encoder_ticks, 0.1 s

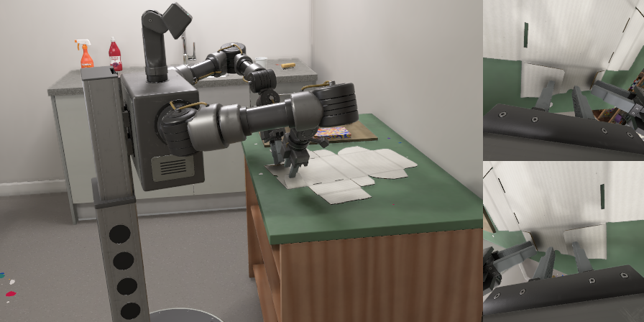R joints 103 28 -106 120 -46 3 4, 449 -49 42, 1 49 -87, -1 -87 -49, 35. L joints 102 29 -106 120 -47 4 2, 450 51 42, -1 -49 -87, -1 -87 49, 35. Torso joints 645. Base. Camera -154 -1461 652, 28 89 -35, 95 -31 -4
3215,2369,838,3418,1520,2080,2088,35,3208,2376,847,3410,1511,2095,2068,35,645,0,0,2048

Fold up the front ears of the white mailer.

3301,2349,836,3423,1435,2156,2137,38,3301,2354,834,3419,1434,2165,2116,38,644,0,0,2048
